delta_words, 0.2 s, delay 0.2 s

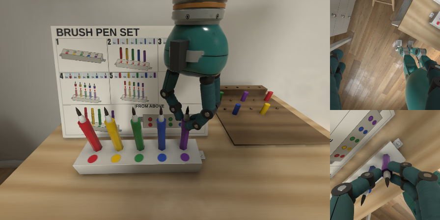R 40 150 180, 1 100 0, 79 -1 -61, 9, tips 0 -13 145, 12 12 146, -12 14 146. L -410 -141 -45, 1 100 0, 91 -1 41, 126, tips 0 75 145, 12 -74 147, -12 -74 147. Base. Head -24 37. Camera 277, 0 60 80, 100 0 0

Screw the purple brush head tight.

R right 1 down 1 away 1 cw 29 close 9t500515494i500489496m500488495 L right 0 B500500500
